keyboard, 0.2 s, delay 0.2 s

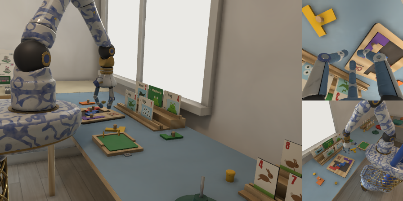R -193 301 1258, 1 100 2, -64 -1 77, 27, tips 0 -21 146, 18 11 146, -19 11 146. Base. Camera 1127, 1 21 98, 100 -6 0

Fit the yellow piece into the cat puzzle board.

> d21 f13 s39 x1
